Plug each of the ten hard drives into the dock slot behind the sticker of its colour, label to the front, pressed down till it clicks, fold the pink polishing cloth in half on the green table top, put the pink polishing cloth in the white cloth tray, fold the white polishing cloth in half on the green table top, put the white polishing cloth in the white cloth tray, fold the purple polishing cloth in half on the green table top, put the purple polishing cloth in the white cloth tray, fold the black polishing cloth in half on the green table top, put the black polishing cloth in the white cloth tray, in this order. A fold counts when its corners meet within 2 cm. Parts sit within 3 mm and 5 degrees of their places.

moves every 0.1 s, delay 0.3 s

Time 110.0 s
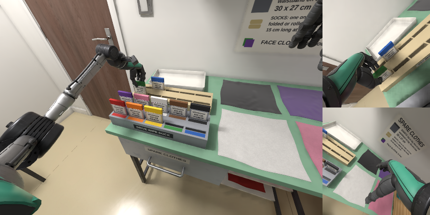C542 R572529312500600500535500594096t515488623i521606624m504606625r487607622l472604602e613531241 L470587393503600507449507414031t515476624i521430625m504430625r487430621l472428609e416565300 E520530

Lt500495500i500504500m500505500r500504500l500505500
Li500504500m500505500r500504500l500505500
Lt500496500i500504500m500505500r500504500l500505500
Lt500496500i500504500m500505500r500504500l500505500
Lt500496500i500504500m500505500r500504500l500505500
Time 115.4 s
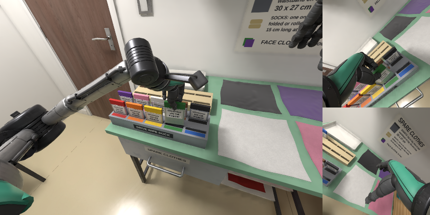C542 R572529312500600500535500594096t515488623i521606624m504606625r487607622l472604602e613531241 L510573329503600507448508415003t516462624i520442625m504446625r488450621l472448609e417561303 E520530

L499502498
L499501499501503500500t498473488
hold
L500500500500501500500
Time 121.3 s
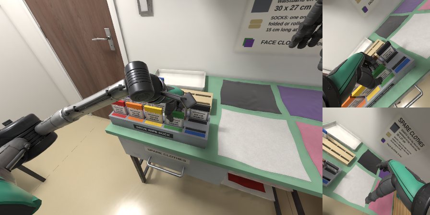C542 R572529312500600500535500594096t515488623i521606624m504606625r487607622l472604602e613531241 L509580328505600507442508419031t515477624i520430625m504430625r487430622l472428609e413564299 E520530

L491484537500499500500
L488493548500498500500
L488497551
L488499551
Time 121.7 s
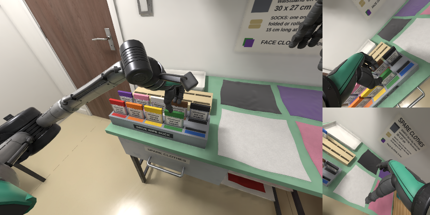C542 R572529312500600500535500594096t515488623i521606624m504606625r487607622l472604602e612531241 L508571337504600506443508418031t515477624i520430625m504430625r487430622l472428609e414560302 E520530

L488499551501499500500
L489500551501498500500
L489499552501498500500
L488499552
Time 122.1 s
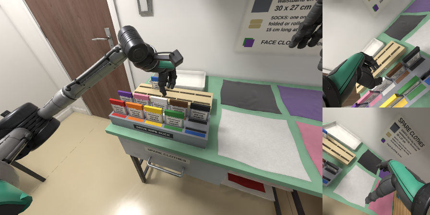C542 R572529312500600500535500594096t515488623i521606624m504606625r487607622l472604602e613531241 L503570358504600506445507417031t515477624i520430625m504430625r487430622l472428609e416559303 E520530

L488499552501499500500
L488500551501498500500
L489501550
L490512544
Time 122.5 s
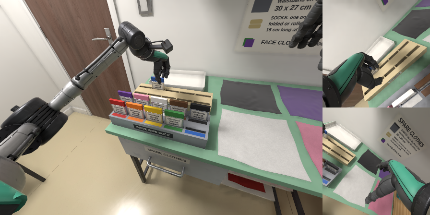C542 R572529312500600500535500594096t515488623i521606624m504606625r487607622l472604602e613531241 L499570379504600506446507416031t515477624i520430625m504430625r487430622l472428609e423557307 E520530

L492523536502498501500
L495532522e507505501
L499532509e500508498
L500526501
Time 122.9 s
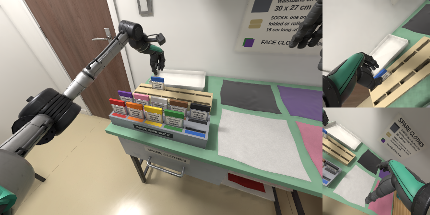C542 R572529312500600500535500594096t515488623i521606624m504606625r487607622l472604602e613531241 L495573396504600505447507415031t515477624i520430625m504430625r487430622l472428609e432554310 E520530

L500517499
L500508499
hold
L500500500
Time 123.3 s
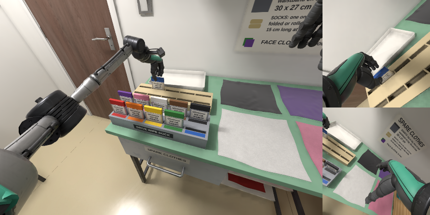C542 R572529312500600500535500594096t515488623i521606624m504606625r487607622l472604602e613531241 L495585400503600507449507415031t515477624i520430625m504430625r487430622l472428609e432557309 E520530

Lt500497500i501502500m500503500r500504500l500503500
Lt500495500i501504500m500505500r500506500l500505500
Lm500505500r500506500l500505500
Lt500496500i500504500m500505500r500506500l500505500
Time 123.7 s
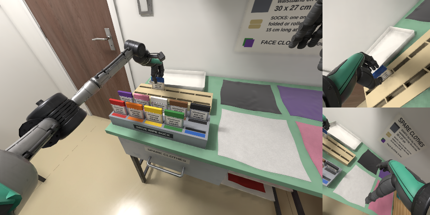C542 R572529312500600500535500594096t515488623i521606624m504606625r487607622l472604602e613531241 L494587400503600507449508415028t515475624i521431625m504432625r487432622l472430609e432558309 E520530

Lt500496500i500504500m500505500r500506500l500505500
Li500504500m500505500r500506500l500505500
Lt500496500i500504500m500505500r500506499l500505500
Lt500496500i500504500m500505500r500506499l500506500
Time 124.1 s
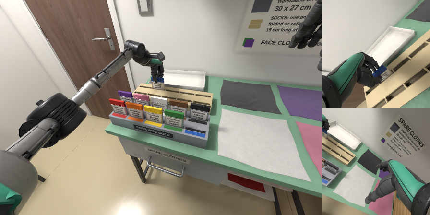C542 R572529312500600500535500594096t515488623i521606624m504606625r487607622l472604602e613531241 L494587400503600507449508415019t515470624i521436625m504438625r487439622l472435609e432558309 E520530

Lt500496500i500504500m500506500r500506500l500506500
Lt500496500i500504500m500506500l500506500
Lt499500500i500504500m500505499
Li500505500m500500499
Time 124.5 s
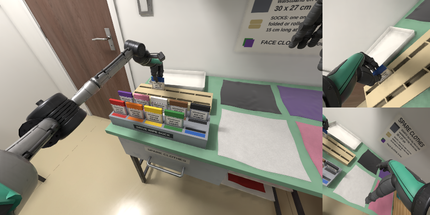C542 R572529312500600500535500594096t515488623i521606624m504606625r487607622l472604602e613531241 L494587400503600507449508415008t515466624i521441625m504444626r487447622l472443609e432558309 E520530

Lt500497499i499500500m500502499r500503500l500503500
Lt502484495i499504498m500504498
Lt503473490i499510495m501508497
Lt504468485i499515493m501510495r501503498
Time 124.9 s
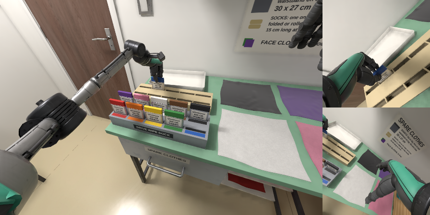C542 R572529312500600500535500594096t515488623i521606624m504606625r487607622l472604602e613531241 L495586400503600507449508415007t515467625i521444626m504447625r487449622l472448609e432558309 E520530

Lt503470486i499516493
Lr501505498
Lt502471487r501506497
hold
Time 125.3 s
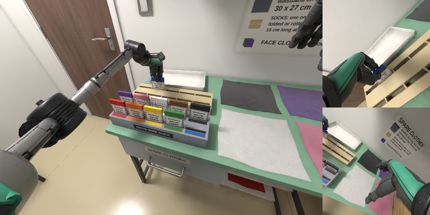C542 R572529312500600500535500594096t515488623i521606624m504606625r487607622l472604602e613531241 L494587400503600507449508415003t516463624i520444625m504447626r487450622l472449609e432558309 E520530

hold
L500495500
L500488500
L501478500
L501470499
L500460499500499500500
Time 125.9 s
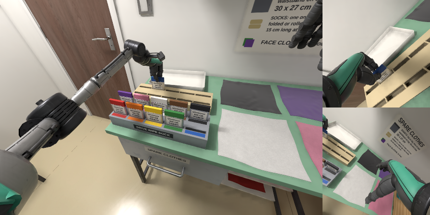C542 R572529312500600500535500594096t515488623i521606624m504606625r487607622l472604602e613531241 L494584400503600507448508415003t516464624i520444625m504447626r487450622l472449609e432557309 E520530

L499454499
L500449499
L501449496t501471487r501503499
L507457484
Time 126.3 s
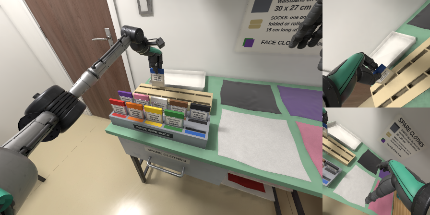C542 R572529312500600500535500594096t515488623i521606624m504606625r487607622l472604602e613531241 L495570400503600507449508414003t516463624i520443625m504447625r487452621l472449609e434551311 E520530

L513470470500500500500
L518484459e486503497
L521494454
L522501452t500472487m500510495r500502499
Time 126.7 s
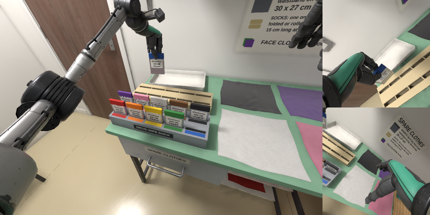C542 R572529312500600500535500594096t515488623i521606624m504606625r487607622l472604602e613531241 L498552392503600507449508414003t516463624i520443625m504447625r488451621l472449609e435545312 E520530

L522501451
L522501451
L523501451
L523501451
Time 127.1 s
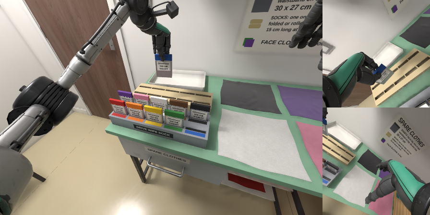C542 R572529312500600500535500594096t515488623i521606624m504606625r487607622l472604602e613531241 L505551374503600508449508414003t516463624i520443625m503448625r487451621l472449609e430548310 E520530

L523500451
L523500451e507501502
L523501451t499472487e510500502
L522501451e514500503
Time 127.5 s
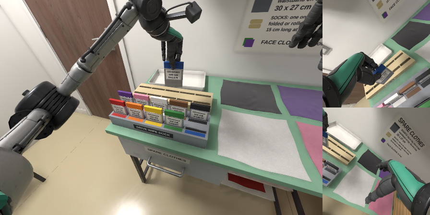C542 R572529312500600500535500594096t515488623i521606624m504606625r487607622l472604602e613531241 L514551354503600508449508414003t516463624i520443625m502448625r487451621l472449609e431551310 E520530

L522501451
L522504452e517495504
L521509456e509485504
L513524471e497490501
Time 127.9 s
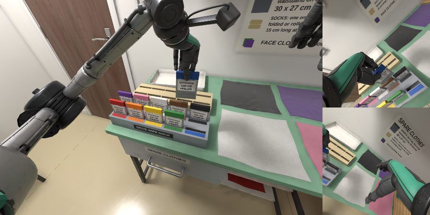C542 R572529312500600500535500594096t515488623i521606624m504606625r487607622l472604602e613531241 L524552332503600507449508414003t516463624i520443625m502448625r487451622l472449609e436551311 E520530

L504538488e489507497
L500541498e488517496
L500535500e490516496
L500524500t498472488
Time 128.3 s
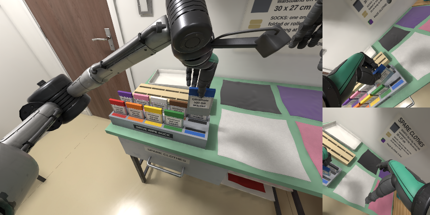C542 R572529312500600500535500594096t515488623i521606624m504606625r487607622l472604602e613531241 L528563322503600507449508414003t516463624i520443625m502448625r487451622l472449609e437549312 E520530

L500514500
L500507499
hold
hold
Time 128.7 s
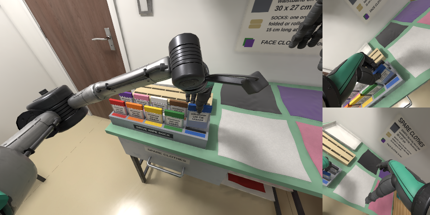C542 R572529312500600500535500594096t515488623i521606624m504606625r487607622l472604602e613531241 L528572322503600507449507414003t515464624i520443625m502448625r487451622l472449609e434553310 E520530

hold
L500499500500501500500t498472487m502511494
L499500500499503500500
L499501500499504500500
L499501500498506499500
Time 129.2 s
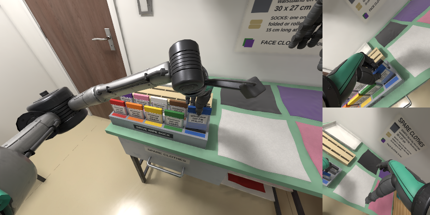C542 R572529312500600500535500594096t515488623i521606624m504606625r487607622l472604602e613531241 L528573321503600507449507414003t515464624i520443625m502448625r487451622l472449609e434554310 E520530

L499501499498505499500
L499501500499504500500
hold
hold
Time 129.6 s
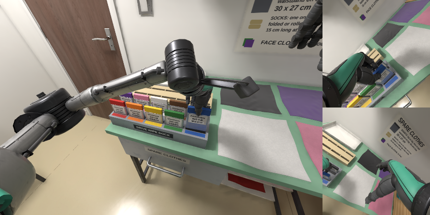C542 R572529312500600500535500594096t515488623i521606624m504606625r487607622l472604602e613531241 L528573321504600504443506418003t515464624i520443625m502448625r487451622l472449609e431555310 E520530

hold
L500500499
L500500499499501500500
L500500499
L500501500t497472487m503511494r500501499
L500503499
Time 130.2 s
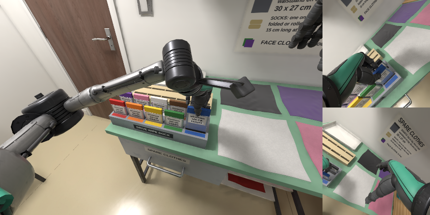C542 R572529312500600500535500594096t515488623i521606624m504606625r487607622l472604602e613531241 L528574321504600504441505419003t515464624i520443625m502448625r487451622l472449609e431555309 E520530

L500505499
L500506500
L500506500
L500504500
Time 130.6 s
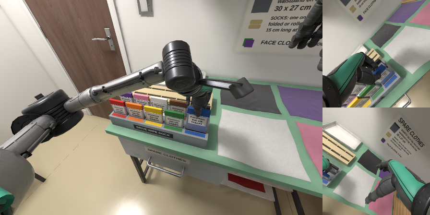C542 R572529312500600500535500594096t515488623i521606624m504606625r487607622l472604602e613531241 L528575321504600503441505420003t514464624i520443625m503447625r487450622l472449609e431556309 E520530

hold
hold
hold
L500501499
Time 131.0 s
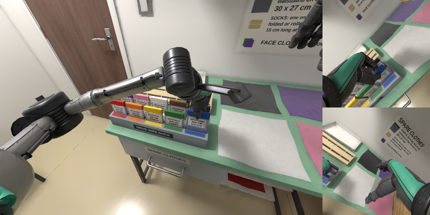C542 R572529312500600500535500594096t515488623i521606624m504606625r487607622l472604602e613531241 L528577321504600503441505420003t514464624i520443625m503447625r487450622l472449609e430556309 E520530

L500503499
L500505500
L500507500
L499508500
L499509500
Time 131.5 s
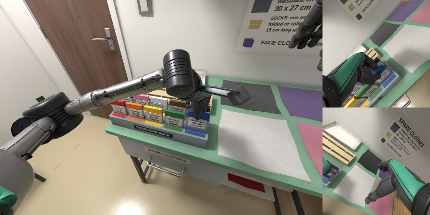C542 R572529312500600500535500594096t515488623i521606624m504606625r487607622l472604602e613531241 L528579321504600503441505420003t514464624i520443625m503447625r487450622l472449609e430557309 E520530

L500509500
L500508499
L500506499
L500506500
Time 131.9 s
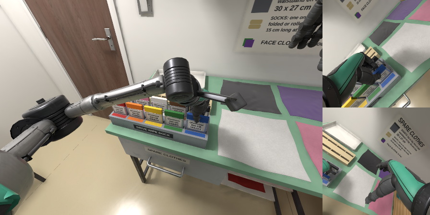C542 R572529312500600500535500594096t515488623i521606624m504606625r487607622l472604602e613531241 L528582321504600503441505419003t514464624i520443625m503447625r487450622l472449609e429559308 E520530

L500506500
hold
L500506500
L500506500499501501500
hold
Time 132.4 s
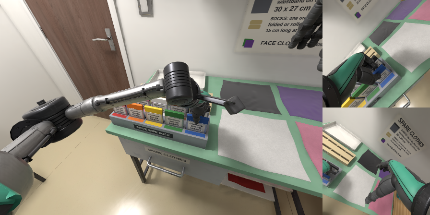C542 R572529312500600500535500594096t515488623i521606624m504606625r487607622l472604602e613531241 L528582322504600504441506419003t514464624i520444625m503448625r487450621l472449609e429559308 E520530

hold
L500504500
L500501500
L500499500
L500497500
hold
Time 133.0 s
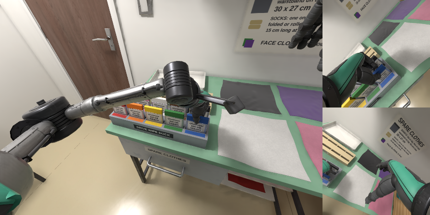C542 R572529312500600500535500594096t515488623i521606624m504606625r487607622l472604602e613531241 L528582321504600503440505420003t514464624i520444625m503448625r487450621l472449609e429559308 E520530

hold
L500499500
L500500500t497479491i500512495m502509495r500501500
Lt499493498i500504499m501503499
Lt500501500i500499500m500499500r500499500l500499500
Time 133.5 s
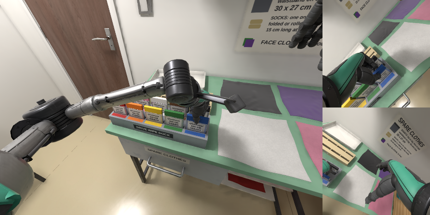C542 R572529312500600500535500594096t515488623i521606624m504606625r487607622l472604602e613531241 L528582321504600503440504420003t514464624i520444625m503448625r487450621l472449609e429559308 E520530

Lt500501500i500499500m499499500r500498500l500498500
Lt499501500i500498500m499498500r500497500l500497500
Lt499501500i500498500m500498500r500497500l500497500
Lt499505500i500494500m500493500r500493500l500494500
Lt500511499i501489500m500487499r501487500l500484500
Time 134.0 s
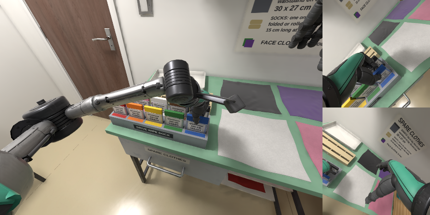C542 R572529312500600500535500594096t515488623i521606624m504606625r487607622l472604602e613531241 L528582321504600503440504420008t515467625i519442625m502446626r487448622l472447609e429559308 E520530

Li501489500m501486500r500483500
Lt501506500i501494500m501491500r500488500l500491500
Lr500494500l500494500
hold
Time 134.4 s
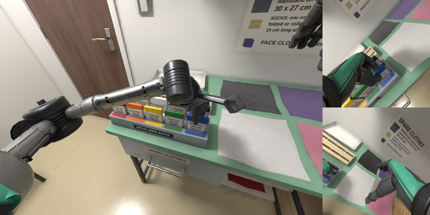C542 R572529312500600500535500594096t515488623i521606624m504606625r487607622l472604602e613531241 L528582321504600503440504420024t514474624i520433625m503436625r487438622l472435610e429559308 E520530

Lt500499500
hold
hold
Rt500505501i500495501m500494500r500495500l500496502 L500497499
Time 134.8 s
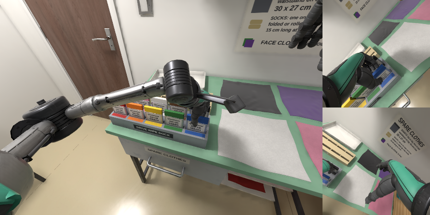C542 R572529312500600500535500594096t515488623i521606624m504606625r487607622l472604602e613531241 L528582321504600503440504420032t515477624i521429625m504430625r487429622l472427610e429559308 E520530

Rt500511501i500489501m500489500r500489500l500492504 L500494499500499500500
Rt500511501i500487501m500488500r500488500l500493504 L500488500499499499500
Rt500512500i500488500m500488500r500488500l500495502 L500483500499498499500
R499503499t500512500i500489500m500488500r500488500l501494503 L499478500498498499500e504489504
R498507498500499500500t500512500i500489500m500488500r500488500l501492503e504499494 L498475500498498499500e504487504
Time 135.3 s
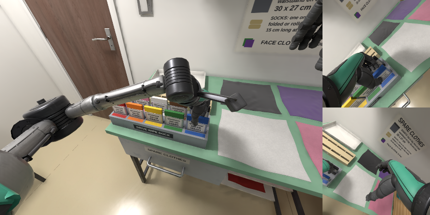C542 R572529312500600500535500594082t515498624i521594626m504596625r488596622l472597606e613531241 L528580321504600502441504419032t515477624i521429625m504430625r487429622l472427610e430558308 E520530

R496513497500498501500t500512500i500489500m500488500r500488500l500488502e507499489 L493475501498498499500e499488503
R494518496501497502500t500511500i500489500m500488500r500488500l500486501e509500485 L487478501498498499500
R492525495501497502500t500510500i500495500m500493500r500493500l500489500e509502484 L480486503498497499500
R491528495501496502500t500503500i500494500m500495500r500495500l500496500 L475492504498497499500
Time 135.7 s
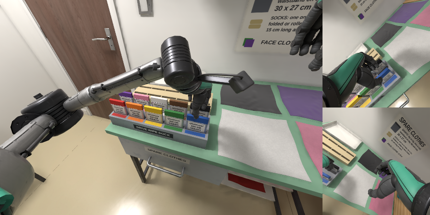C542 R570533311499600500533501594049t515514624i521578626m504579625r488579622l473584610e614530239 L526569321505600500444503417032t515477624i521429625m504430625r487429622l472427610e430553310 E520530

R491530495500496502500t500502500m500497500r500497500l500496500 L473497504498498500500
R491530495500496502500i500498500m500499500l500496500 L473499504498498500500
R491529495501496502500t500508498i500496499m500497499 L477500504498498499500
R491529494501496502500t500501500i500499500m500499500 L481500503499498499500
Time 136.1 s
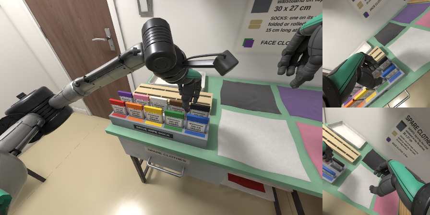C542 R567545309497600501528500596036t515521625i521571626m504572625r488572622l472575609e617534233 L516566323507600497447501415032t515477624i521429625m504430625r487429622l472427610e422552308 E520530

R492529494500496502500t500505499i500497499m500498499 L487500502
R492529494500496502500t500498501i500501500m500500501 L491500501
R492527495501497502500
R493523496501497502500e502514493
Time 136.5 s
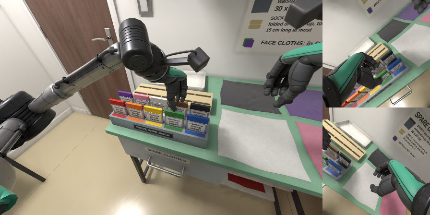C542 R564555307494600501523500597030t515524624i521569625m504570625r488571622l472573609e619539229 L510566324508600496449501414032t515477624i521429625m504430625r487429622l472427610e414552304 E520530

R495517497 L500499500
R497511498500499501500i500501500 L500499500499499500500
Rm500500499
L500500500500500500500
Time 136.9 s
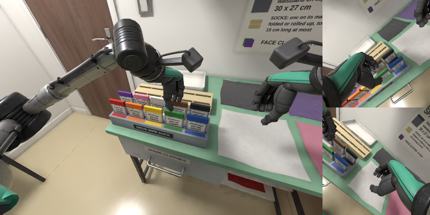C542 R560565305492600502519500598032t515523625i521570625m504570626r488571622l472573609e620544226 L509566324508600496449501414032t515477624i521429625m504430625r487429622l472427610e413552303 E520530

hold
hold
R500500500 E498501
E484504
E458510
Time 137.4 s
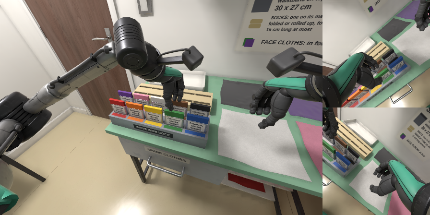C542 R560566305491600502519500598033t515523625i521571625m504570625r488571622l472573609e620545225 L509566325508600496449500414032t515477624i521429625m504430625r487429622l472427610e413552303 E520530

E424518
E391525
E366531
E352534
E351534
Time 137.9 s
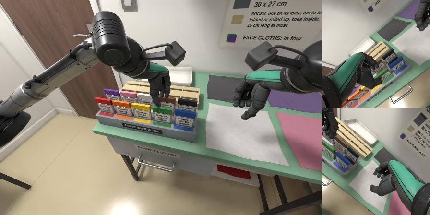C545 R545565315491600500500500600033t515523625i521571625m504570625r488571622l472573609e618543247 L491565325508600497465500406032t515477624i521429625m504430625r487429622l472427610e401550287 E509533

E363532
E387526
E421518
hold
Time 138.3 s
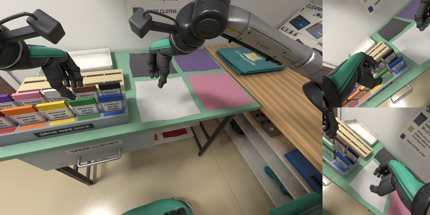C552 R481562325493600495439500579033t515523625i521571625m504570625r488571622l472573609e581540316 L432562299508600503530500405032t515477624i521429625m504430625r487429622l472427610e385547214 E471541

hold
hold
hold
hold
